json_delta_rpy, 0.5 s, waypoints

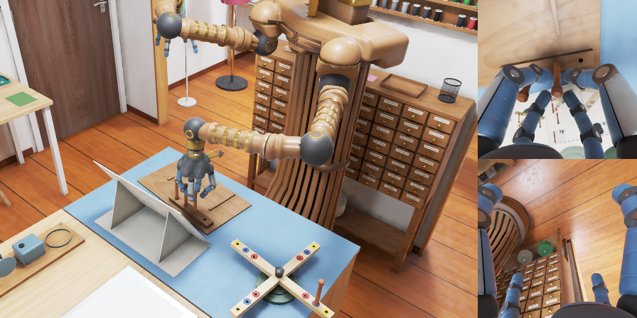R 321 -690 322, 1 0 -100, -78 -63 -1, 195, tips 0 -110 179, 109 0 179, 0 109 179, -109 0 179. L 665 205 125, 0 0 -100, -75 66 0, 34, tips 0 27 179, 26 0 179, 1 -27 179, -27 0 179. Base. Camera 1245 1352 1204, -45 -68 -58, -85 52 5

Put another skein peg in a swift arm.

{"right": {"position": {"x": 0.1, "y": -0.3, "z": -0.2}, "rotation": {"roll": 0.0, "pitch": -0.1, "yaw": 0.0}}, "left": {"position": {"x": 0.3, "y": -0.3, "z": -2.7}, "rotation": {"roll": 0.0, "pitch": -0.1, "yaw": 0.0}, "grip": 0.11, "thumb": {"thumb_x": 0.0, "thumb_y": -9.0, "thumb_z": 0.0}, "index": {"index_x": -8.0, "index_y": 0.0, "index_z": 0.0}, "middle": {"middle_x": -1.0, "middle_y": 9.0, "middle_z": 0.0}, "ring": {"ring_x": 8.0, "ring_y": 0.0, "ring_z": 0.0}}}
